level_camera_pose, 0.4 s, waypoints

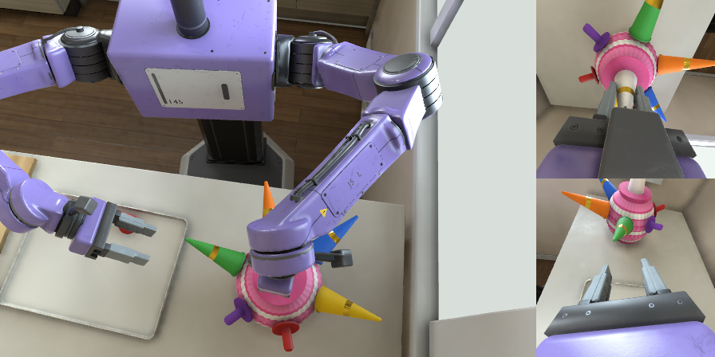R -244 764 177, 81 55 -20, -2 -31 -95, 53. L 12 710 115, 1 100 -1, 22 1 97, 33. Base. Camera 927, -1 93 38, 100 1 0
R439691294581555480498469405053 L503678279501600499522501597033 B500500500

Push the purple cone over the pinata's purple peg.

R422690302558580485499482402053 L503677279501600499554500584023
